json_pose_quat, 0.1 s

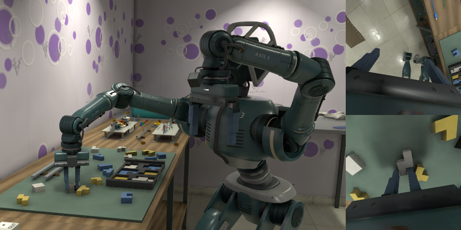R 581 -261 35, 0 -1 -100, -92 40 0, 22. L 501 293 306, 0 0 -100, 0 -100 0, 110. Base. Camera 1152 890 499, -65 -74 -17, -75 66 3
{"right": {"position": [0.581, -0.261, 0.035], "rotation": [0.002, 0.547, -0.837, 0.002], "gripper": 0.022}, "left": {"position": [0.501, 0.293, 0.306], "rotation": [0.000, 1.000, 0.000, 0.000], "gripper": 0.110}, "base": [0.000, 0.000, 0.000]}

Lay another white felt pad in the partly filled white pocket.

{"right": {"position": [0.581, -0.261, 0.033], "gripper": 0.010}}
